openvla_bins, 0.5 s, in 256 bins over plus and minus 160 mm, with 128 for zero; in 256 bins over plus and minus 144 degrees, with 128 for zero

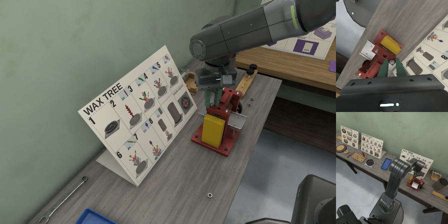R 141 -31 666, 5 72 69, -98 16 -10, 20. Camera 626, -5 -72 -69

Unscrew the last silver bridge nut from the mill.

128 128 128 131 168 166 47
